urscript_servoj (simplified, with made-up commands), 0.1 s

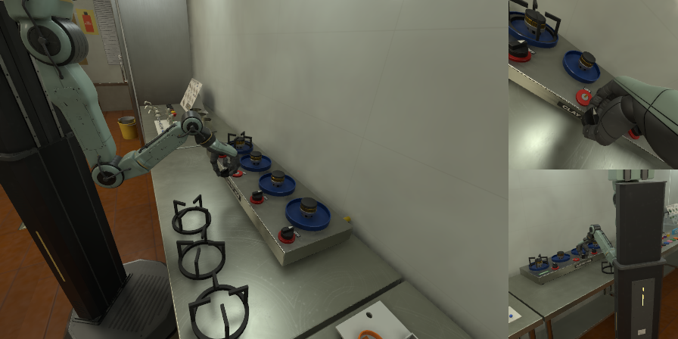R joints -19 0 127 7 -90 -9, 491 187 119, 0 0 -100, 87 50 0, 29, tips 19 31 148, 31 79 150, 7 78 149, -13 51 68. Torso joints 720. Base. Camera 689 -642 603, -8 87 -48, 99 11 4
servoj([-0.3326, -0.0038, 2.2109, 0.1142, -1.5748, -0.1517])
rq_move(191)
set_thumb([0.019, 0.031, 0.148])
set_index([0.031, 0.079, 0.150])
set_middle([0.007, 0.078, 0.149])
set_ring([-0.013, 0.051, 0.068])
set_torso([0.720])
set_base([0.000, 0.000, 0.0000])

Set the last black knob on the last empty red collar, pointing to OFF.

servoj([-0.4139, 0.0269, 2.2050, -0.0195, -1.5791, 0.0347])
rq_move(223)
set_thumb([0.023, 0.064, 0.137])
set_index([0.029, 0.062, 0.145])
set_middle([0.007, 0.063, 0.143])
set_ring([-0.013, 0.051, 0.067])
set_base([0.000, 0.000, 0.0003])
